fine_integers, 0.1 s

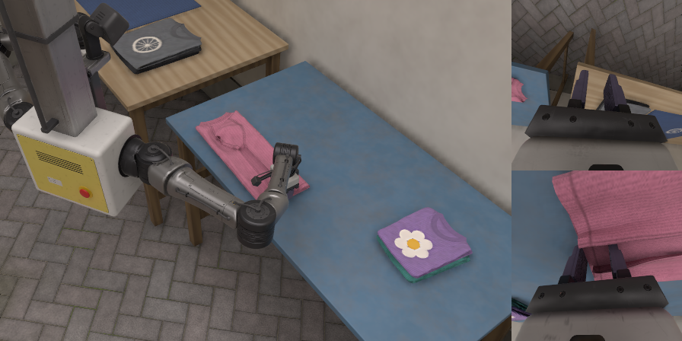R 264 -565 19, 0 0 -100, 56 83 0, 37. L 390 242 209, 0 0 -100, 42 91 0, 28. Camera -885 -922 1347, 65 26 -71, 38 -92 1
26416,-56491,1852,9255,29996,-26,3706,38990,24226,20887,-6680,-30689,13,2805

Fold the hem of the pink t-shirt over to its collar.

26370,-56586,1307,9249,29992,-28,3706,38988,24230,20888,-6678,-30693,17,2805
